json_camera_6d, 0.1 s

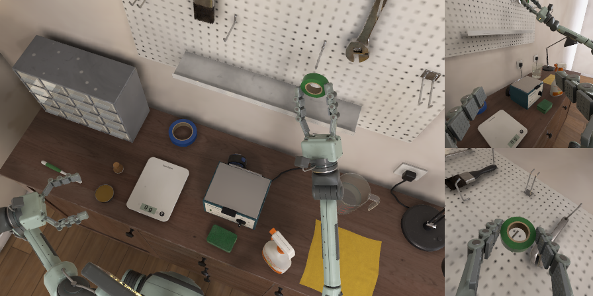R 211 -128 926, -19 -95 -24, 79 0 -62, 60. L -378 127 1093, 93 -29 21, 36 74 -57, 116. Camera 1442, 0 -42 -91
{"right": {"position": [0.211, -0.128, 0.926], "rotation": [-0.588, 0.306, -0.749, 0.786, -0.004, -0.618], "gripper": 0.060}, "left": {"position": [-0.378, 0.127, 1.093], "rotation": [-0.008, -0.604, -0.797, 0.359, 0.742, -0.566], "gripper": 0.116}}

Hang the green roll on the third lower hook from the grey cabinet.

{"right": {"position": [0.210, -0.147, 0.926], "rotation": [-0.592, 0.302, -0.747, 0.781, -0.012, -0.624], "gripper": 0.046}, "left": {"position": [-0.379, 0.127, 1.094], "rotation": [-0.008, -0.604, -0.797, 0.359, 0.742, -0.566], "gripper": 0.116}}
